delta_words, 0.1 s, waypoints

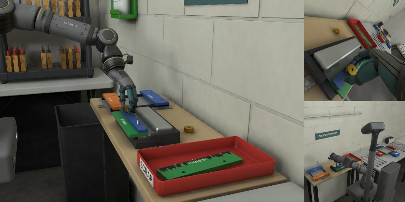R -74 277 910, 0 100 1, 53 1 -85, 35, tips 12 16 105, 20 64 105, 6 63 105. Base. Camera 342, 0 27 96, 100 0 0

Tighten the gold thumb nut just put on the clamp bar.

R left 2 down 1 away 1 tipnear 1 ccw 51 close 1t500500500i500498500m499500500 B500500500
